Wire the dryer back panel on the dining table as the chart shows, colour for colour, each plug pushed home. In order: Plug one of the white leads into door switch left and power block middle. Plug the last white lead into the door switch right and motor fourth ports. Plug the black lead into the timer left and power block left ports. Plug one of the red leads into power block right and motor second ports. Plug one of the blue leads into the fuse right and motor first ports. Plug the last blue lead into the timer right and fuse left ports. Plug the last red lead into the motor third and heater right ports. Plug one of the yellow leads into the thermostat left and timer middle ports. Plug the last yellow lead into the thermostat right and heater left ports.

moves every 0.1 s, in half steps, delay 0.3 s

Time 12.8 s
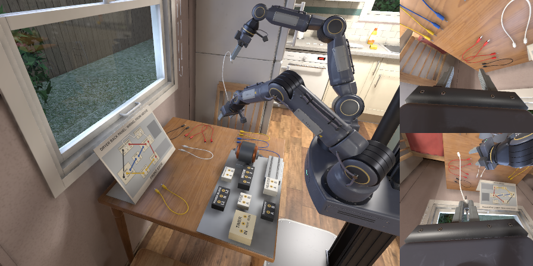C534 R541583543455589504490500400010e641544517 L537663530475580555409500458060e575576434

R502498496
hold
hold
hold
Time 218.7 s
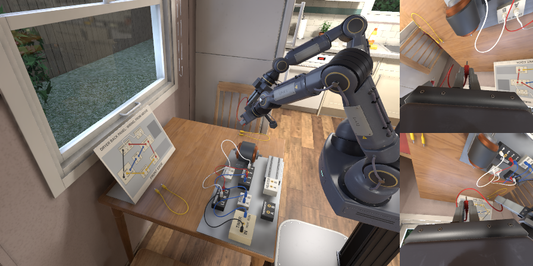C534 R563634511444582489517498401010e662542517 L554642482471577556423516439011e595548395

R541572438500490507500 L522562446499488503500
R540574439499490506500 L514580463496484505500
R538568440499490506500 L504588476492480510500
R531552452500492504500 L498592485487480513500
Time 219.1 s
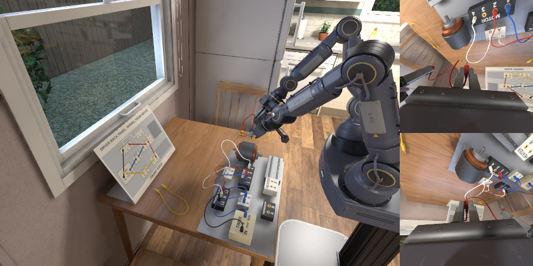C534 R573653496441579484526499403010e655545518 L561651464467576555428517433011e605542396

R522534467500494504500 L496592490485482514500
R511516484 L497592492489486512500
R504504495 L500590496491490508500
L501576497e504578573
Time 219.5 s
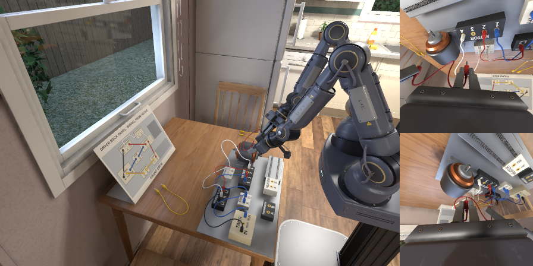C534 R579664486439577480531500405010e646549517 L561669461455577545436507424011e611548421

L502556496e493560545
L503536498500500500500e488536522
L503518498
L502506499
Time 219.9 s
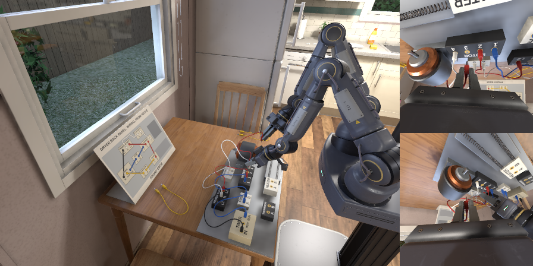C534 R580665485439576479532500405010e643550517 L560687460449577538440500420011e614566444

hold
hold
hold
L502500499
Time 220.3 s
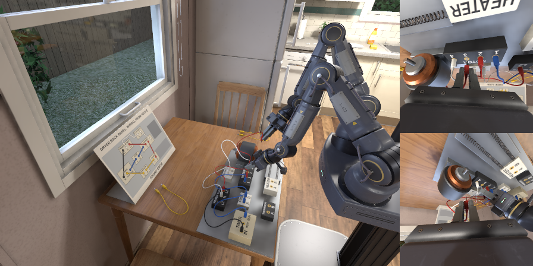C534 R580665485439576479532500405010e643550517 L560691460449577538440500420011e613571447

L503504501
L504508500
L503512498
L502516496
L502518496
L503522498
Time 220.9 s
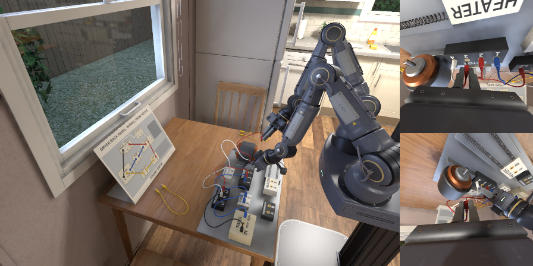C534 R580665485439576479532500405010e643550517 L560692461449577538440500420011e613572448

L503520498
R501500497 L503522498
hold
hold
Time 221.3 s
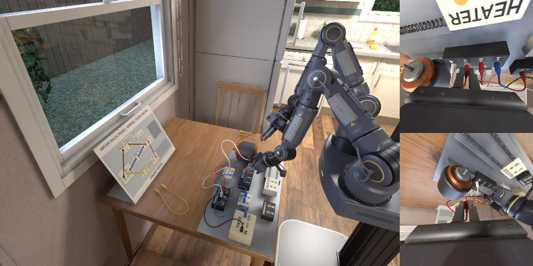C534 R580665485439576479532500405010e643550517 L560694460448576538441500420011e612575450

hold
L503506498
L502500499499500498510
L502498499499500498508
hold
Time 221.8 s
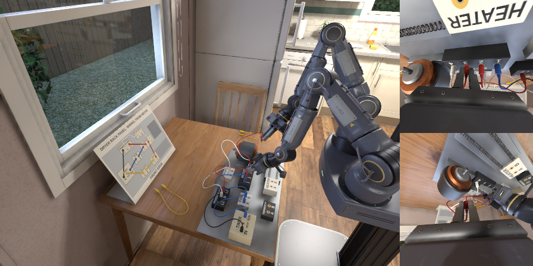C534 R580666485439576479532500405010e643550517 L560696460448576538441500420011e612577450

hold
hold
hold
L509488492
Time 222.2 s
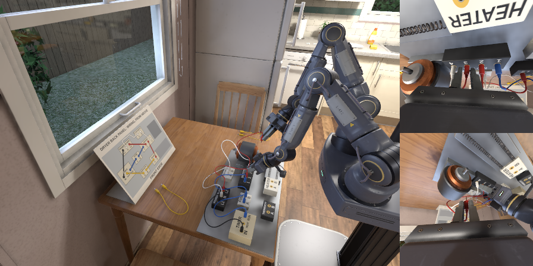C534 R580665485439576479532500405010e643550517 L560695461448577538441500420019e612576450

L516474485
R502498496 L530460476
R504498491 L542452466
R507500467500498500500 L549454454500502500500e529456479
R512502440502494499500 L546456442499504498500e518458472
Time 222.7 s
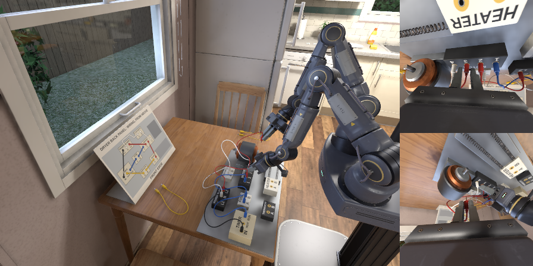C534 R580665485439576479532500405010e643550517 L562693459448577538441500420019e613573449

R518502420502492499500 L523456428498510497500
R521502406500490500500 L502458421497514495500
R521506399500490500500 L491468430497514495500
R522510401500490500500 L490476452498512497500
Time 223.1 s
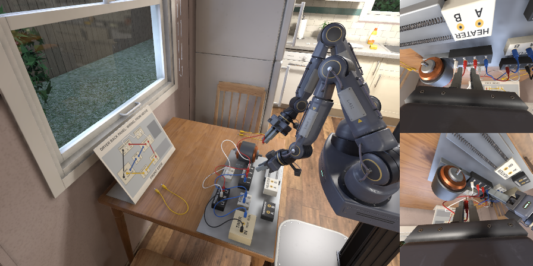C534 R581666478440577478534500406010e640549512 L572683450449577538439500420019e619563443

R522524408500490500500 L493486474
R520542423500490500500
R513566446498492501500
R508580469498494501500
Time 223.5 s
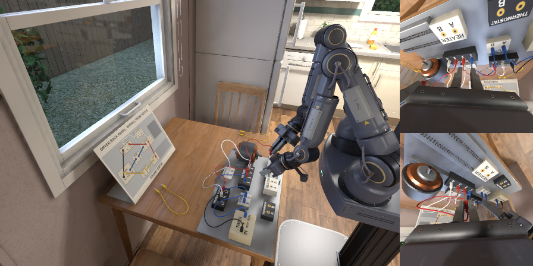C534 R586667457442577474541500409010e631549496 L571675435456580542432500427019e609553427

R505576485
R504562495
R503538501
R503518501
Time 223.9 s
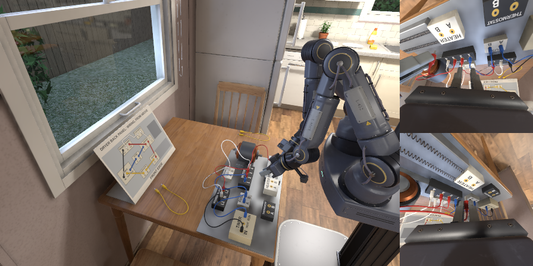C534 R588681445443577470546500411010e615562485 L571675435456580542431500427019e608552426

R503506501
hold
L502500499
hold
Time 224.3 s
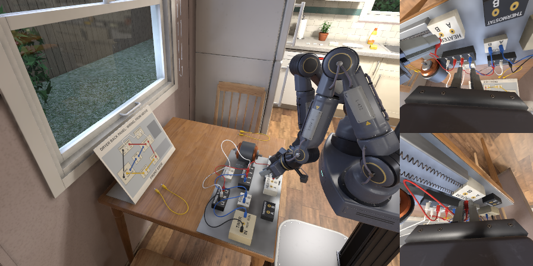C534 R589691444443577470546500411010e607573484 L571675435456580542431500427019e608552426

hold
hold
L501498502
hold
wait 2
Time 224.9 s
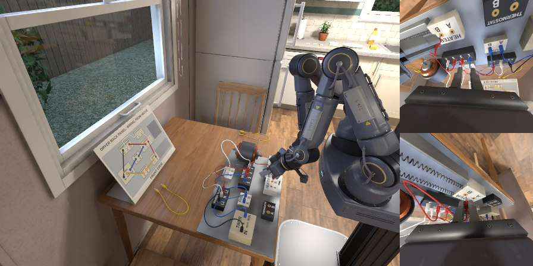C534 R589691444443577470546500411010e607573484 L571675434456580542431500427019e608552426

R500500500
R498500501
R498504501
R501508502
R503512501
R503516501
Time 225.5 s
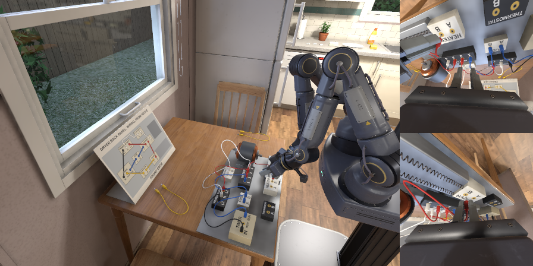C534 R588691445443577470546500411010e607573484 L571675435456580542431500427019e608552426

R503518501
R503522501 L503500501
R503520501
R503520501
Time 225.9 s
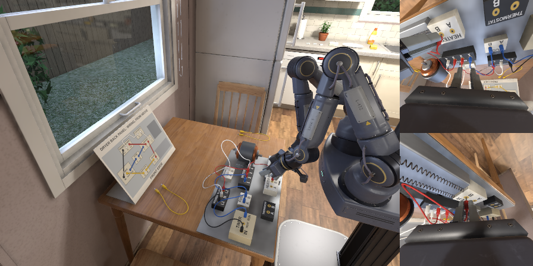C534 R588693445443576470546500411010e605576484 L571675435456580542431500427019e608552426

R503514501
hold
hold
R503506501
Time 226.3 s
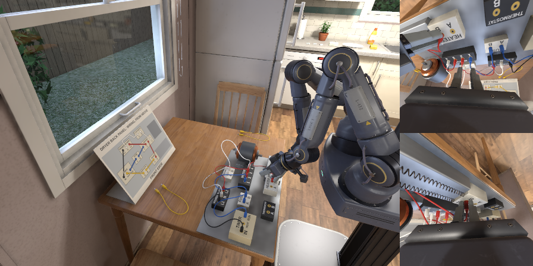C534 R588696445442576470546500411010e604579484 L571675435456580542431500427019e608553426

R503500501502500496512
R503498501
hold
hold
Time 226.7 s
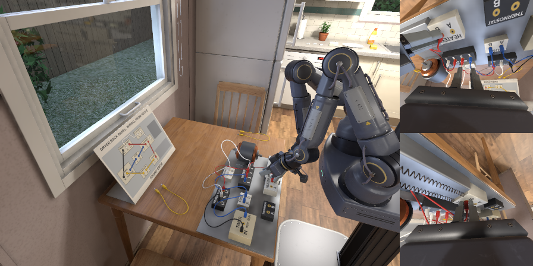C534 R588696445442576470546500411010e604579484 L571675435456580542431500427019e608553426

R502498499
hold
hold
hold
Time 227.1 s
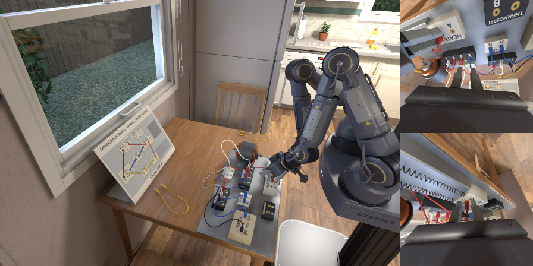C534 R588696445443577470546500411022e604578484 L571675435456580542431500427019e608552426

R509488504 L502468499
R519472507 L502442499e543442442
R529454512 L503456498
R534440516 L503484501
R525422513
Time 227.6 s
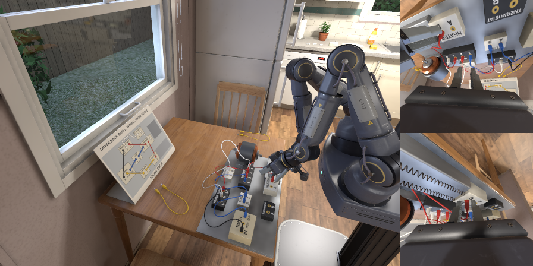C534 R590694445443577470546500411022e605577484 L571671435456580542431500427019e610550423

R514404508
R508394502
R503392501
R500392500
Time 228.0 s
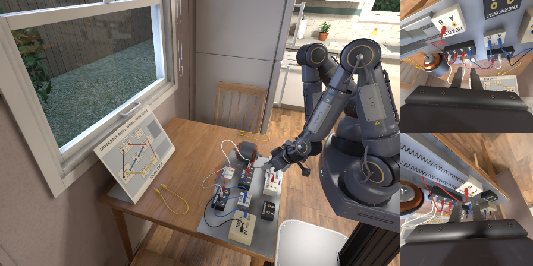C534 R595679448443577470546500411022e614563487 L571667435456580542431500427019e615544417

R500392500
R502414499
R501442497
R499468498
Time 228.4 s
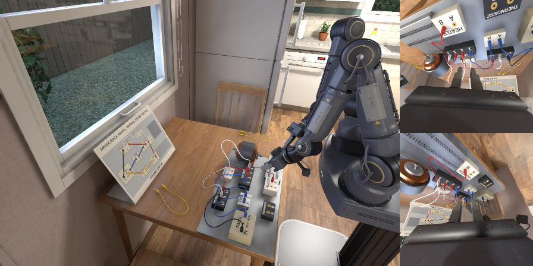C534 R596652449443577470546500411022e651537492 L571667435456580542431500427019e615544417

hold
hold
hold
B501500500
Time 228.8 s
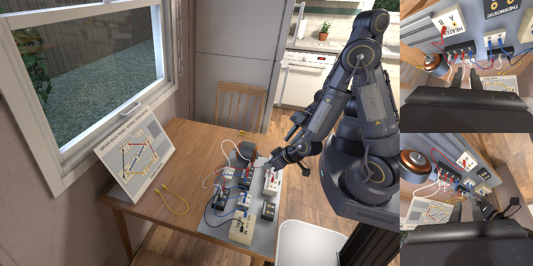C534 R596644449443577470546500411022e663533492 L571667435456580542431500427019e615544417

B508500499
B519499498
B524499497
B517499498
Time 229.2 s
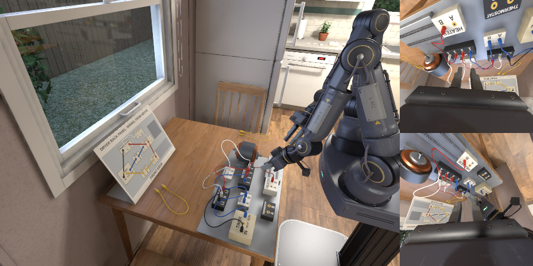C534 R595644449443577470546500411022e663533492 L571667435456580542431500427019e614544418

hold
hold
hold
hold
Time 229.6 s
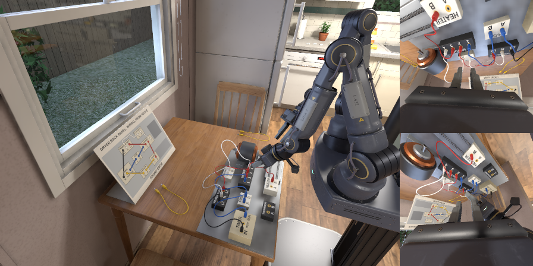C534 R587645453443577470546500411022e656533495 L563667439457580542431500428019e607544421

hold
hold
R503498498
hold
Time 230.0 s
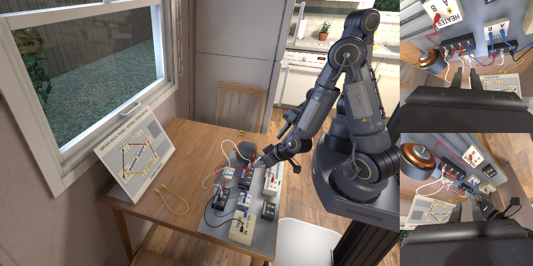C534 R588644452443577471546500411022e656533495 L564667439457580542431500428019e607544421

hold
hold
L487492499502496499521
L470486498505490497500
L455486496510476494500
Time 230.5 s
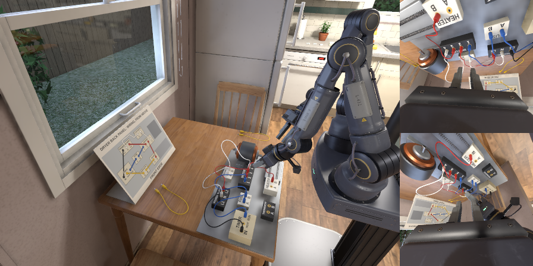C534 R588644452443577471546500411022e656533495 L564667439457580542431500428019e607544421

L442488494517464489500
L438494496522456486500
L440500495524452485500
L441504497524452485500
